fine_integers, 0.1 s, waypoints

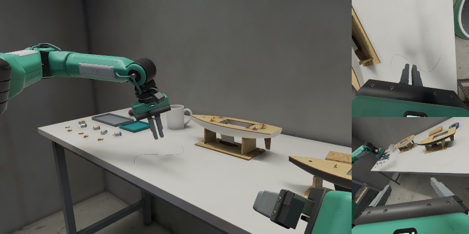R 608 -66 975, -2 90 -43, 89 -18 -42, 110. L 399 554 880, 17 13 -98, -93 -29 -20, 8. Camera 477 -300 1153, -2 97 -25, 100 1 -4
60789,-6609,97509,-17718,-10988,-6709,11000,39918,55360,88035,-23720,17279,-954,800

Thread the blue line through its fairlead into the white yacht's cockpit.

60800,-6544,97513,-17714,-10990,-6727,11000,32237,55366,83773,-23673,20340,-129,900
